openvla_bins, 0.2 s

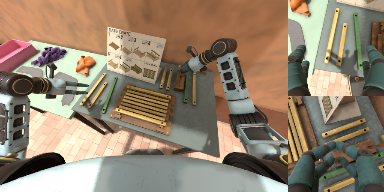R 222 -145 590, -41 20 89, 60 -68 43, 0, tips 19 -6 130, 19 6 130, -19 12 131, -19 -9 131. L -360 -42 508, 8 -4 100, 99 13 -8, 112, tips 19 66 131, 19 -66 131, -19 -66 131, -19 66 131. Base. Head 0 57. Camera 1392, 0 -54 -84

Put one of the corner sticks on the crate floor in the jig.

94 141 118 128 127 126 0 128 128 128 128 128 128 128 128 128 128 128 128 128 128 128 128 128 128 255 128 128 128 128 128 128 128 128 128 128 128 128 128 128 128 128 128
